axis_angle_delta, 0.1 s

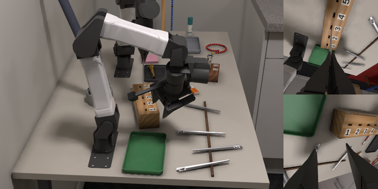R 233 -232 114, -5 49 -87, -53 72 44, 60. L 171 -53 202, 4 -27 -96, 98 20 -2, 4. Camera 269 -1410 815, -7 87 -48, 100 7 -1

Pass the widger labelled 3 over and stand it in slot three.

right position: 0.0 0.0 0.0; rotation: 0.72 -0.69 0.01 0.1
left position: 0.0 -0.2 -0.4; rotation: 0.91 0.26 -0.33 0.4; gripper: 0.0
